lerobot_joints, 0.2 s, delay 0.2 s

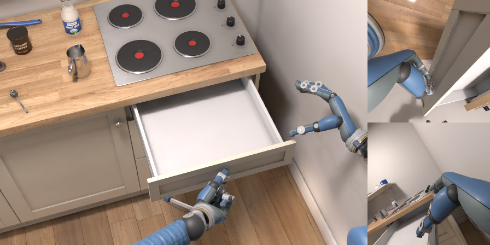R joints 119 2 -4 114 -25 87 68, 767 -165 938, 55 79 -26, 82 -46 35, 154, tips 26 -17 196, 37 167 199, 7 168 200, -22 168 194. L joints 78 62 70 123 22 21 57, 651 155 794, 70 -72 2, 1 4 100, 12, tips 26 -47 197, 29 -99 198, 11 -72 101, -18 -69 90. Torso joints 167. Camera -229 520 2385, 59 -15 -80, -29 -96 -3
{"right_j1.pos": 119.2, "right_j2.pos": 2.3, "right_j3.pos": -4.0, "right_j4.pos": 114.3, "right_j5.pos": -24.8, "right_j6.pos": 87.0, "right_j7.pos": 68.2, "right_grip.pos": 100, "right_thumb_x.pos": 26.3, "right_thumb_y.pos": -17.3, "right_thumb_z.pos": 196.4, "right_index_x.pos": 37.1, "right_index_y.pos": 167.0, "right_index_z.pos": 198.5, "right_middle_x.pos": 7.0, "right_middle_y.pos": 167.8, "right_middle_z.pos": 199.6, "right_ring_x.pos": -22.1, "right_ring_y.pos": 168.4, "right_ring_z.pos": 193.7, "left_j1.pos": 78.4, "left_j2.pos": 62.3, "left_j3.pos": 70.0, "left_j4.pos": 122.6, "left_j5.pos": 21.6, "left_j6.pos": 21.1, "left_j7.pos": 57.4, "left_grip.pos": 8, "left_thumb_x.pos": 26.3, "left_thumb_y.pos": -47.5, "left_thumb_z.pos": 197.0, "left_index_x.pos": 29.0, "left_index_y.pos": -98.9, "left_index_z.pos": 197.9, "left_middle_x.pos": 11.3, "left_middle_y.pos": -72.0, "left_middle_z.pos": 100.9, "left_ring_x.pos": -18.4, "left_ring_y.pos": -69.0, "left_ring_z.pos": 89.8, "t1.pos": 167.1}

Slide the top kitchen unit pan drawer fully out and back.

{"right_j1.pos": 119.3, "right_j2.pos": 2.3, "right_j3.pos": -4.0, "right_j4.pos": 114.4, "right_j5.pos": -24.9, "right_j6.pos": 87.2, "right_j7.pos": 68.2, "right_grip.pos": 100, "right_thumb_x.pos": 26.3, "right_thumb_y.pos": -17.3, "right_thumb_z.pos": 196.4, "right_index_x.pos": 37.1, "right_index_y.pos": 167.0, "right_index_z.pos": 198.5, "right_middle_x.pos": 7.0, "right_middle_y.pos": 167.8, "right_middle_z.pos": 199.6, "right_ring_x.pos": -22.1, "right_ring_y.pos": 168.4, "right_ring_z.pos": 193.7, "left_j1.pos": 89.3, "left_j2.pos": 50.1, "left_j3.pos": 60.6, "left_j4.pos": 103.3, "left_j5.pos": 34.7, "left_j6.pos": 10.6, "left_j7.pos": 53.8, "left_grip.pos": 0, "left_thumb_x.pos": 30.1, "left_thumb_y.pos": -77.7, "left_thumb_z.pos": 187.3, "left_index_x.pos": 33.0, "left_index_y.pos": -74.6, "left_index_z.pos": 189.3, "left_middle_x.pos": 11.3, "left_middle_y.pos": -72.1, "left_middle_z.pos": 100.9, "left_ring_x.pos": -18.3, "left_ring_y.pos": -69.0, "left_ring_z.pos": 89.7, "t1.pos": 166.9}
